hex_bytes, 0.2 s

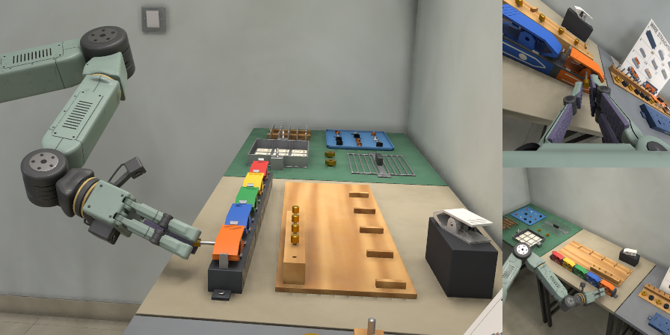R -91 302 743, 90 29 -31, -9 -58 -81, 11. Base. Camera 350, 0 25 97, 100 -1 0

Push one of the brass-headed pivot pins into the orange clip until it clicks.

80E807837800800800FEF800800800
